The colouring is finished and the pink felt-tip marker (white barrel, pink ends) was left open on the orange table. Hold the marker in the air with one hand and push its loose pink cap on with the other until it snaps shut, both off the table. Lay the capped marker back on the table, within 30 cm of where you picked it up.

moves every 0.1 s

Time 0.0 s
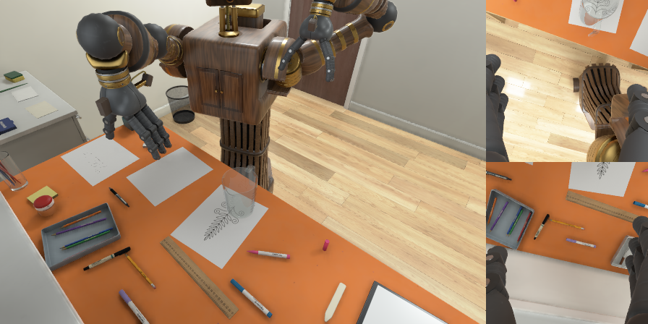C541 R438598383500600500593500463126t500425645i523574647m500574647r477574647e435569464 L548586453483594471411498546126t500576645i523426647m500426647r477426647e621566517

hold
Li500498499r500498499
Li500490495r500490495
R500500500 L500500500i500486493r500486493
Li500480489r500480489
Li500485491r500485491
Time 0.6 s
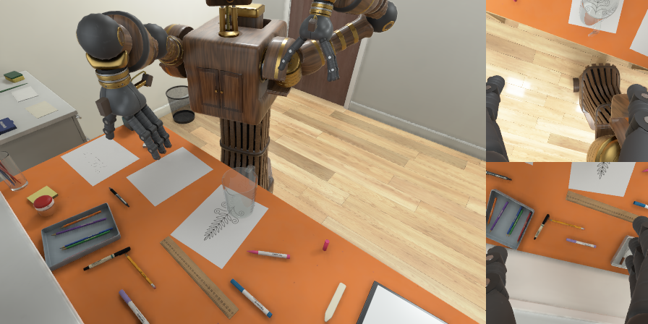C541 R438598383500600500593500463126t500425645i523574647m500574647r477574647e435569464 L548587452483594471411498546126t500576645i523409638m500426647r477409638e621566516

Li500487491r500487491
Li500491493r500491493
hold
hold
Ri500503499r500503499
Ri500511495r500511495
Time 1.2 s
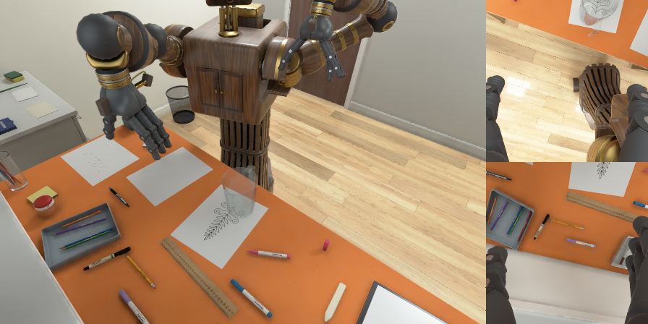C541 R438598383500600500593500463126t500425645i523574647m500574647r477574647e435569464 L548587452483594471411498546126t500576645i523398630m500426647r477398630e621566516

Ri500517491r500517491
Ri500521487r500521487
Ri500517489r500517489
Ri500511492r500511492
Ri500507494r500507494
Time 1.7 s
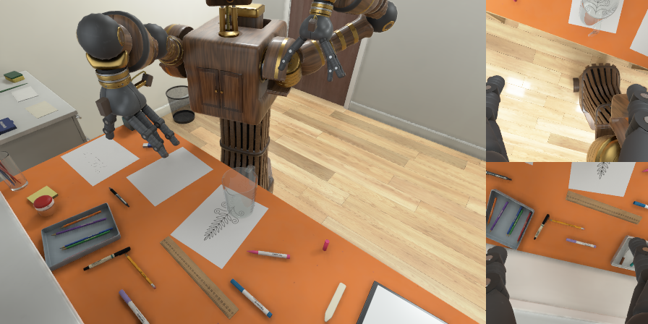C541 R438598383500600500593500463126t500424645i523598633m500574647r477598633e435569464 L548587452483594471411498546126t500576645i523398630m500426647r477398630e621566516

hold
hold
R500497500e500499501 L500498501
R500493500e500493500 L500493501e500493501
R500487501e500487500 L500487500e500487501
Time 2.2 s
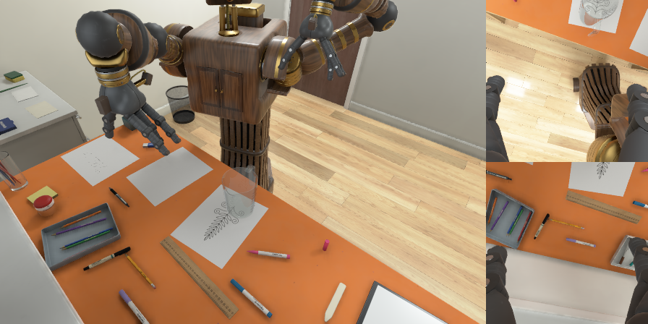C541 R438597383500600500593500463126t500424645i523602629m500574647r477602629e435568464 L548585453483594471411498546126t500576645i523398630m500426647r477398630e621565517

R500481501e500485499 L500481500e499481501
R500476500e499484498 L500476501e497475505
R500474500e499480499 L499474501e496473507
R499475500e500478500 L499476500e498475504
R500477500e500478500 L500477500e499477501
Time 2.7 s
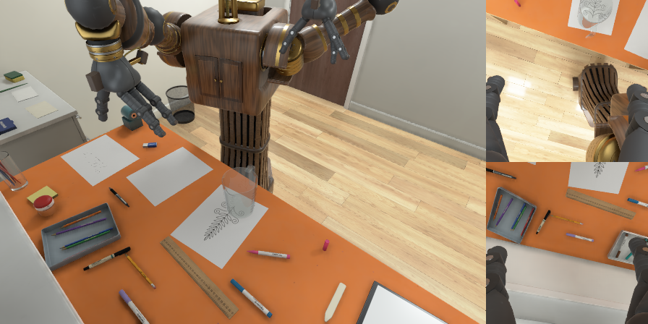C541 R438584384500600499593500463126t500424645i523602629m500574647r477602629e435557464 L548572453483594471411498546126t500576645i523398630m500426647r477398630e620552519

R500479499e500479500 L501478500e501480500
R500478499e500478500 L501478500e500479500
R500476500e500477501 L500477500e499477502
R500477500e500478500 L499478501e500479500
R500478500e500479500 L500479501e501480499
